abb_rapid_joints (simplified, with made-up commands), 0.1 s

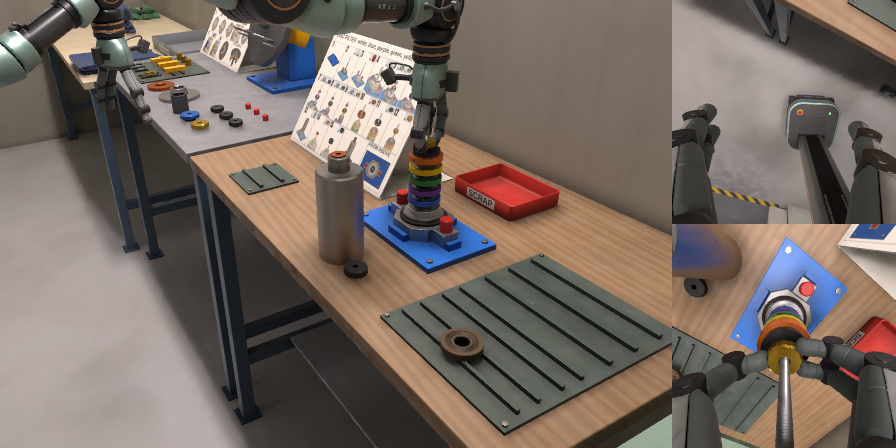R joints 56 10 28 6 -85 -26, 659 -341 171, 0 0 -100, 96 29 0, 22, tips 0 -21 129, 12 18 130, -12 18 130. L joints 10 5 105 5 -115 91, 457 259 180, 0 0 -100, 0 -100 0, 126, tips 0 75 145, 12 -74 147, -12 -74 147. Torso joints 928. Base. Camera -168 -852 550, 66 58 -48, 64 -76 -3
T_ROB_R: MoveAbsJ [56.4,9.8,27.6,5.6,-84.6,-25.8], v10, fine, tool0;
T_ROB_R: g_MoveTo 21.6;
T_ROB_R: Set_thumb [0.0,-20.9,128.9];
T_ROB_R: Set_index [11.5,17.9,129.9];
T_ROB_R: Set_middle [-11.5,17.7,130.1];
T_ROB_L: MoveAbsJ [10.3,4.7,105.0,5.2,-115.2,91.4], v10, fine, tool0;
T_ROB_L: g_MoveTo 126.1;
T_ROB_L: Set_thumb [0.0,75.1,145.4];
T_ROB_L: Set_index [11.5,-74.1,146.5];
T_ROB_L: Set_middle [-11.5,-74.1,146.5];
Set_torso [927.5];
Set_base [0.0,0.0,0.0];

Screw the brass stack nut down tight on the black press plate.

T_ROB_R: MoveAbsJ [56.3,9.6,27.9,5.1,-84.7,2.4], v20, fine, tool0;
T_ROB_R: g_MoveTo 6.4;
T_ROB_R: Set_thumb [0.0,-9.8,123.9];
T_ROB_R: Set_index [11.5,7.9,125.9];
T_ROB_R: Set_middle [-11.5,8.6,126.1];
T_ROB_L: MoveAbsJ [10.3,4.7,104.9,5.2,-115.1,91.4], v10, fine, tool0;
